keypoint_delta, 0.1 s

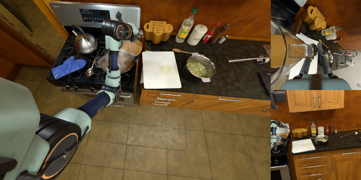R 25 383 525, 50 55 67, 66 -74 12, 9. Base. Head 96 68. Camera 680, 0 93 37, 100 0 0

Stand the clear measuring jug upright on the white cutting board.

R522496503482509499474527497 B500500500 E500500
